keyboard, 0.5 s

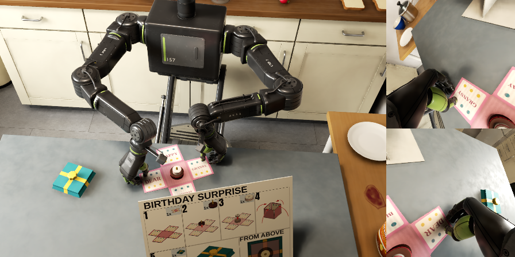R -166 1170 779, 22 94 26, -72 34 -60, 12, tips 15 34 124, 21 61 126, 4 60 125, -12 61 122, -27 63 109. L 61 1170 856, -33 94 6, -94 -34 5, 12, tips 15 -33 124, 20 -61 126, 4 -60 125, -12 -61 122, -28 -63 110. Base. Camera 2030, 1 76 65, 100 -1 0

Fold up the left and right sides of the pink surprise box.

R> d4 r28 w1 i2 l2 x1 L> a3 r28 s2 j3 x2 index 1 -1 0
